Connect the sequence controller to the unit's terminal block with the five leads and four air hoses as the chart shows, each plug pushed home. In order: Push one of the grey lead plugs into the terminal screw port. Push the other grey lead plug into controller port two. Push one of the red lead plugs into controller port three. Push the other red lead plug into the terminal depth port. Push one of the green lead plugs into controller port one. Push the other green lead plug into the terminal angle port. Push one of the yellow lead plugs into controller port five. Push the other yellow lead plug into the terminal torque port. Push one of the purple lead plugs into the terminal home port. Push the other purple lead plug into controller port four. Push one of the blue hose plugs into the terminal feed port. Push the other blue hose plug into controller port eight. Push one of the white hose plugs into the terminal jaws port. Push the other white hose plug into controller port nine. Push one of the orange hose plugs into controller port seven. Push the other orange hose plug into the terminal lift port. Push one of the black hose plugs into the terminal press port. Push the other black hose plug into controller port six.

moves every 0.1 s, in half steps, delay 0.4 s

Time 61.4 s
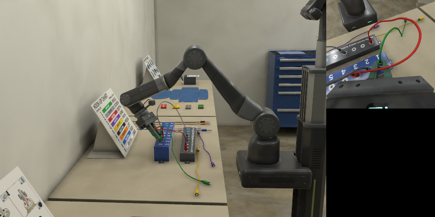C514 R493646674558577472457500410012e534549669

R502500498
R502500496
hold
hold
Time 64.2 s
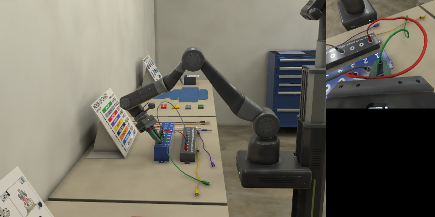C514 R493649674559576472457500410012e532551669

R502496500500500500500
hold
hold
hold
hold
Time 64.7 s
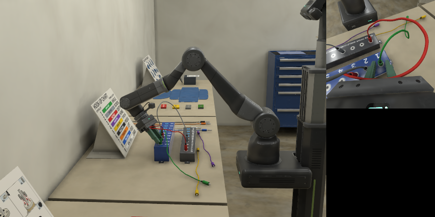C514 R493649674559576473458500409027e533551669

R492492503
R477482510
R463474519502500506500
R452470524507500517500
R444460527517500535500
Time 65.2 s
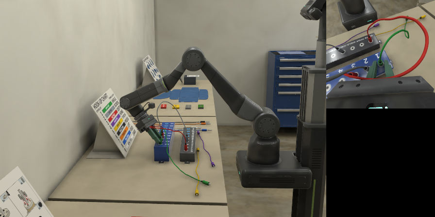C514 R493649674559576473458500409020e533551669

R436450529524500552500
R441428517528520544508
R453404490521556516500
R475402460514582495500
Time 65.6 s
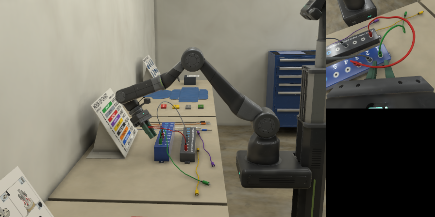C514 R484643678552582476458500409020e532552670

R501418436509590485500
R529442417506592477500
R551466408504592472500
R564488404503588466500
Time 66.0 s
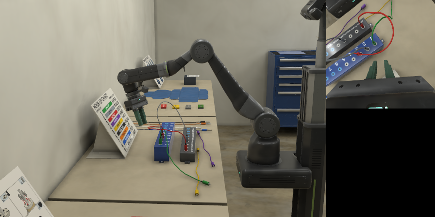C514 R473627679528594482435505424021e541543668

R575506406505586459500
R577522409506582453500
R575532416510578447500
R572540424513576443500
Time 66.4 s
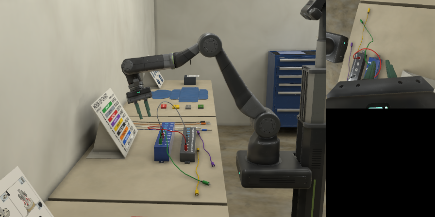C514 R479616662527591468404522481028e550536665

R571544430515574441500
R569550436519572440500
R566554442525570440500
R564558449529568437500
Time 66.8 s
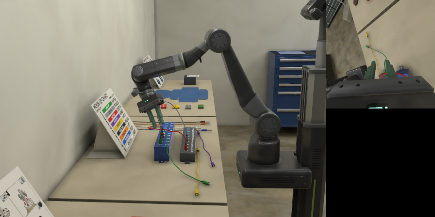C514 R495621643535582455423553537028e557531660

R566560450531566439500
R566562452533564441500
R568562454535564441500
R568566454537564441500
